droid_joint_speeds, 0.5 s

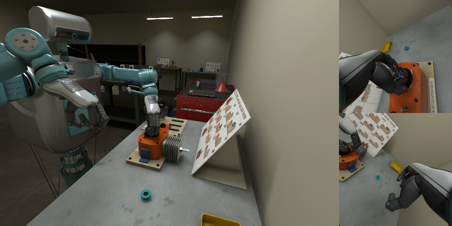R joints 94 69 -57 125 -106 92 -128, 475 -297 233, 0 0 -100, 100 -1 0, 28, tips 16 17 107, 16 76 108, 6 44 75. L joints 96 16 -81 89 71 -63 24, 547 -49 132, 0 -1 -100, -64 77 -1, 63, tips 15 -5 125, 24 -84 125, 7 -84 125. Torso joints 251. Base. Camera 777 -576 430, -26 89 -37, 96 29 3

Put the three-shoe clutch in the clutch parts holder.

[0.00, 0.00, 0.00, 0.00, 0.00, 0.00, 0.00, 0.72, 0.000, 0.000, 0.000, 0.000, 0.000, 0.000, 0.000, 0.000, 0.000, 0.00, 0.01, 0.00, 0.01, 0.00, 0.00, 0.01, 0.47, -0.005, -0.012, -0.001, 0.001, 0.011, 0.000, 0.000, 0.010, 0.000, 0.000, 0.000, 0.000, 0.000]
